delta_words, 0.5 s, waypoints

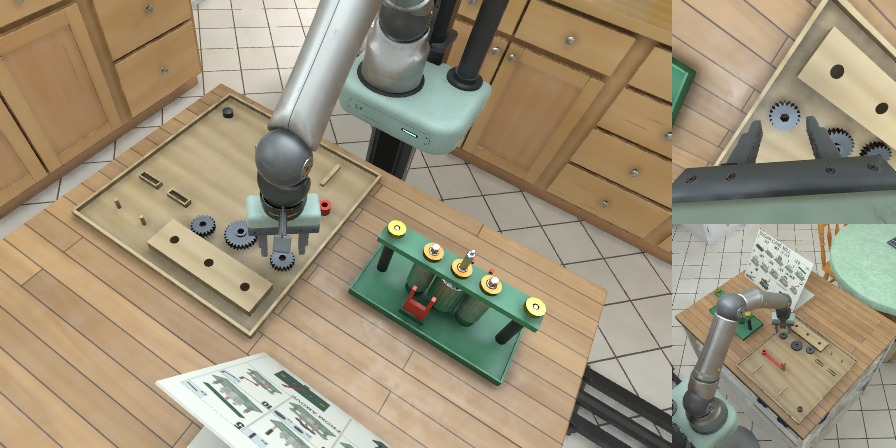R -23 662 420, 0 100 0, -99 0 -13, 53. Base. Camera 718, 8 81 58, 99 -10 0

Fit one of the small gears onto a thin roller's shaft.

R left 1 down 36 away 2 tipaway 0 B500500500
